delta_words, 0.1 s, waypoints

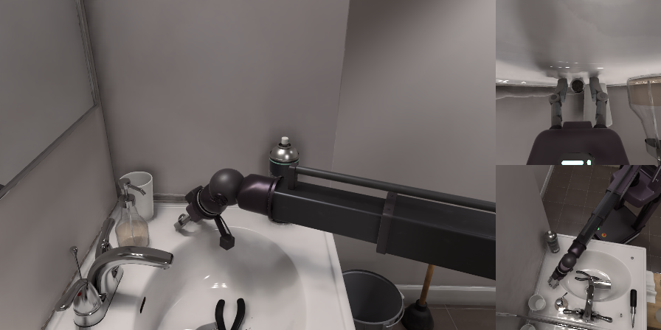R -143 550 779, -53 72 45, -65 0 -76, 33. Camera 1423, 0 46 89, 100 0 0

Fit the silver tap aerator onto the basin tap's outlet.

R up 2 tipaway 0
